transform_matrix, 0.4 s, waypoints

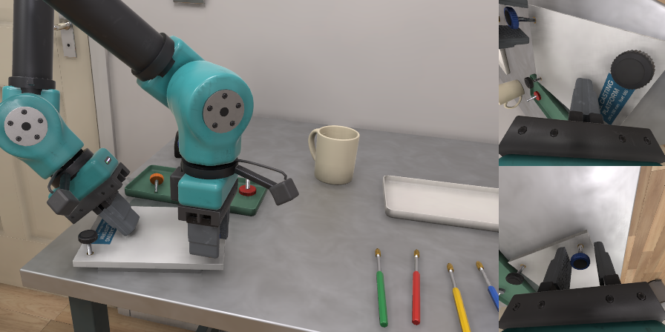R 700 -99 51, -1 0 -100, -9 -100 0, 36. L 568 -55 35, 65 7 -76, -75 -9 -65, 0. Camera 806 -615 396, -10 91 -41, 99 12 3
right matrix: 0.996 -0.088 -0.009 0.700 -0.088 -0.996 0.002 -0.099 -0.009 -0.001 -1.000 0.051; gripper: 0.036
left matrix: 0.114 -0.755 0.646 0.568 -0.994 -0.090 0.070 -0.055 0.005 -0.650 -0.760 0.035; gripper: 0.000

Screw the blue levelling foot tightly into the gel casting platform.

right matrix: 0.996 -0.093 -0.009 0.700 -0.093 -0.996 0.001 -0.099 -0.009 0.000 -1.000 0.051; gripper: 0.019
left matrix: 0.114 -0.762 0.637 0.568 -0.993 -0.095 0.065 -0.055 0.011 -0.640 -0.768 0.027
